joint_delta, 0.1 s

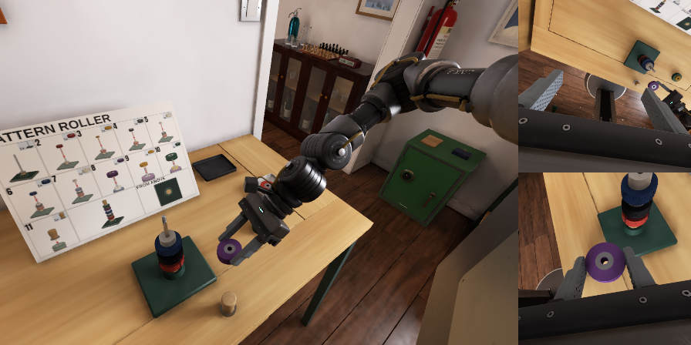R joints 70 53 -116 121 -8 -15 -119, 415 -146 125, 25 70 -67, 94 -34 0, 51. L joints 136 8 -128 76 -74 51 150, 571 158 513, 0 0 -100, 0 -100 0, 110. Torso joints 844. Camera 205 89 582, 45 -64 -62, -76 -64 11

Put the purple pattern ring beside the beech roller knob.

R425505488453562524424490 L501500500500500500500500
